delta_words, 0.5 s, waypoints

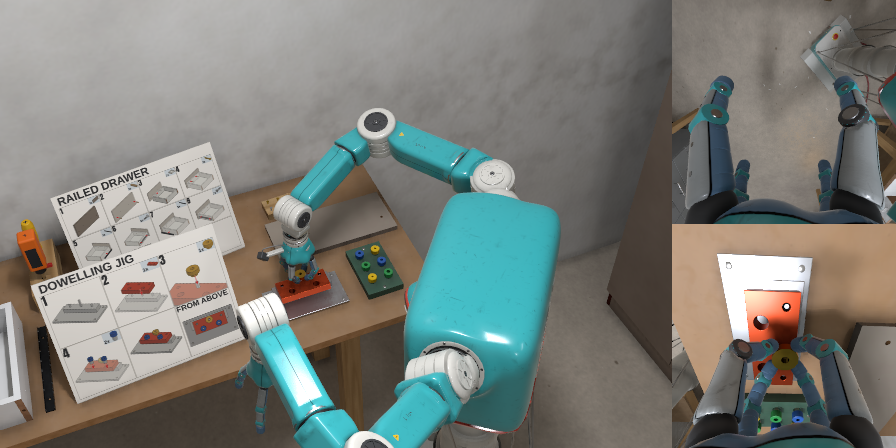R -162 1491 1325, 0 100 0, 38 0 93, 24, tips 0 -18 123, 19 0 123, 0 20 124, -18 0 123. L -165 1213 795, 0 100 0, 32 0 95, 126, tips 0 73 123, 73 0 123, 0 -73 123, -73 0 123. Base. Camera 1560, -3 70 71, 100 5 0

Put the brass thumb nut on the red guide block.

R right 0 ccw 58 open 12t500492500i505500500m500505500r493500500 L right 0 B500500500
